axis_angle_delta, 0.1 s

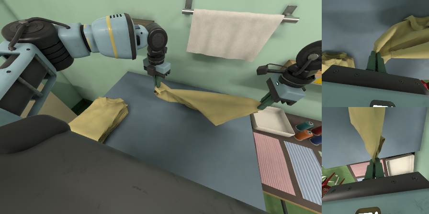R 575 -260 183, 1 1 -100, 100 2 1, 4. L 564 186 172, 0 -1 -100, -29 -96 1, 3. Base. Head 20 52. Camera 179 26 518, 58 21 -78, 35 -94 0

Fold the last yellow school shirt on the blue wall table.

right position: -0.4 -0.5 2.6; rotation: -0.17 -0.96 0.23 2.2; gripper: 0.0
left position: -0.4 0.9 2.9; rotation: 0.11 -0.29 -0.95 5.8; gripper: 0.5
base: 0.0 0.0 0.0
head: -0.1 -0.1
